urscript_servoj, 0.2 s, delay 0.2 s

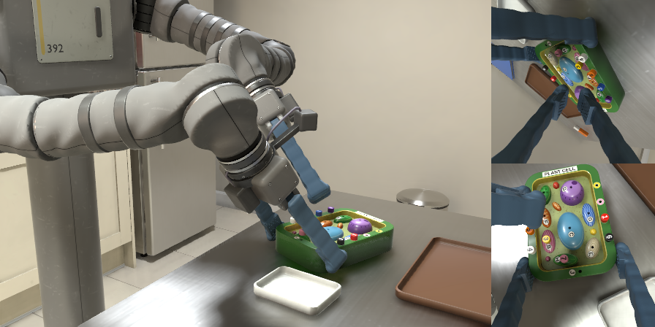R joints 58 13 -40 55 96 -93 -25, 710 -58 24, 15 55 -82, 96 -26 0, 111. L joints 69 18 -78 91 57 -92 -45, 690 9 81, 69 -6 -72, -40 80 -45, 14. Camera 1066 -623 315, -61 75 -26, 77 63 0
servoj([1.0117, 0.2331, -0.7024, 0.9623, 1.6747, -1.6238, -0.4290]) # right
rq_move(28) # right
servoj([1.1965, 0.3123, -1.3539, 1.5814, 0.9986, -1.6005, -0.7823]) # left
rq_move(226) # left

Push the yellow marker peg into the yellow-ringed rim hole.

servoj([1.0110, 0.2311, -0.7038, 0.9586, 1.6714, -1.6218, -0.4309]) # right
rq_move(43) # right
servoj([1.0164, 0.2512, -1.1037, 1.5788, 0.9016, -1.7090, 0.1038]) # left
